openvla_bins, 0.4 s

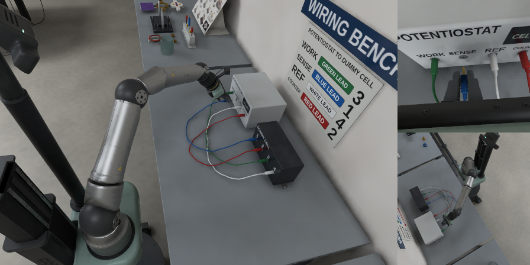R 141 -163 1148, 61 40 69, 23 74 -64, 11. Base. Camera 796, 7 -67 -74

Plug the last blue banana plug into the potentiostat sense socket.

136 125 126 126 123 132 0 128 128 128
